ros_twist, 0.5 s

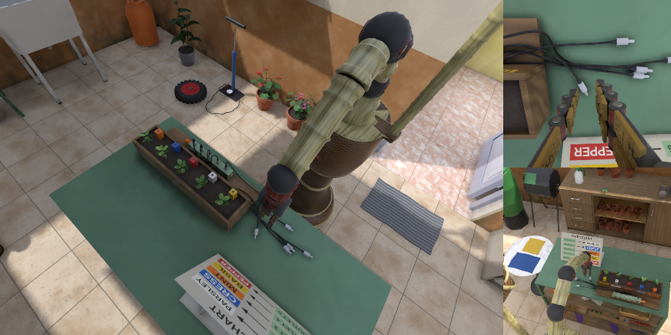R 689 93 125, 2 1 -100, -17 99 1, 26. Base. Camera 985 222 920, -43 -34 -84, -73 68 9

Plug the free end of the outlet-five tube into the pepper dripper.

twist: {linear: {x: 0.021, y: 0.010, z: -0.066}, angular: {x: -0.03, y: 0.03, z: 0.10}}
gripper: {position: 0.026}
cmd_vel: {linear: {x: 0.000, y: 0.000}, angular: {z: 0.000}}
